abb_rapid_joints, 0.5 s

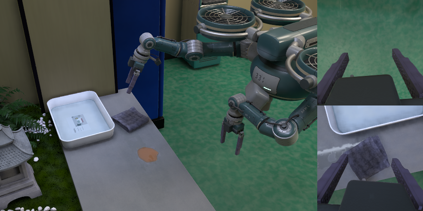R joints 75 39 -27 43 34 -91 13, 492 -443 833, 33 -17 -93, -46 -89 0, 80. L joints 58 6 -86 101 59 -96 92, 241 -22 663, 0 0 -100, 0 -100 0, 80. Torso joints 388. Camera 1135 735 1637, -47 -68 -56, -83 56 1
T_ROB_R: MoveAbsJ [74.7,38.6,-27.1,43.1,34.2,-91.2,12.9], vmax, fine, tool0;
T_ROB_R: g_MoveTo 80.0;
T_ROB_L: MoveAbsJ [58.1,6.4,-85.9,101.1,58.8,-95.9,91.8], vmax, fine, tool0;
T_ROB_L: g_MoveTo 80.0;
Set_torso [387.6];

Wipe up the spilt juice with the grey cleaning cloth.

T_ROB_R: MoveAbsJ [75.5,38.5,-27.1,42.7,34.0,-91.7,12.7], vmax, fine, tool0;
T_ROB_L: MoveAbsJ [58.5,6.4,-85.4,101.6,59.3,-96.6,92.1], vmax, fine, tool0;
Set_torso [336.1];
